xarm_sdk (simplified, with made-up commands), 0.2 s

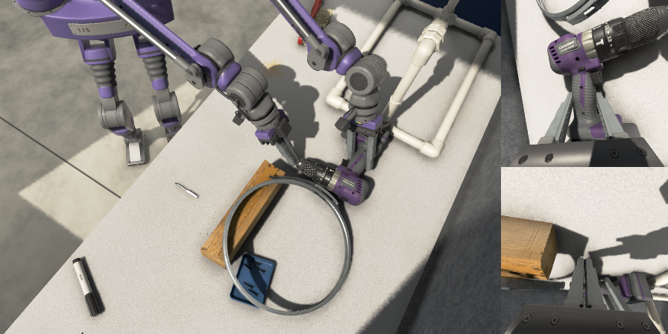R 578 419 34, 38 43 -82, -75 66 0, 3. L 618 587 30, 45 5 -89, -70 -60 -38, 40. Camera 1011 191 927, -43 12 -89, 21 98 3
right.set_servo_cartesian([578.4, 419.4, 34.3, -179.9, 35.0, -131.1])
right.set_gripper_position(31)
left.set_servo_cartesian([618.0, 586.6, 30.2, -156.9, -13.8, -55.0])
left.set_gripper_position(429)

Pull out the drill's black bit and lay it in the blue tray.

right.set_servo_cartesian([571.3, 412.4, 33.5, -179.9, 35.0, -131.1])
right.set_gripper_position(0)
left.set_servo_cartesian([618.9, 587.0, 25.5, -157.3, -13.9, -54.6])
left.set_gripper_position(326)
